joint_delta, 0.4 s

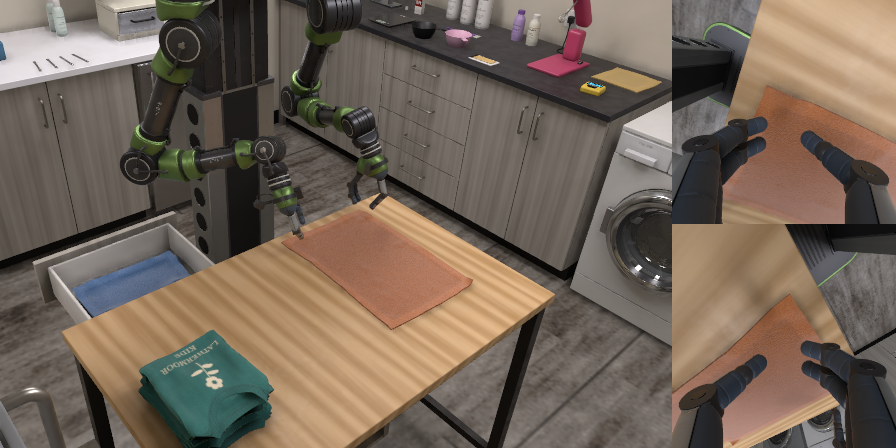R joints -42 -30 138 -25 -83 -101, 288 -55 887, 5 36 -93, -84 52 16, 35, tips 0 -27 145, 12 25 147, -12 25 147. L joints -10 -35 141 -13 -73 -146, 293 186 884, -3 -14 -99, 93 35 -8, 34, tips 0 26 145, 12 -25 147, -12 -26 146. Torso joints 637. Base. Camera 1386 -947 1851, -61 57 -56, 66 75 5

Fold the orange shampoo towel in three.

R440532467463501353499t500500500i500500500m500500500 L456481486487554455500t500501501i500501500m500500500 B500500500
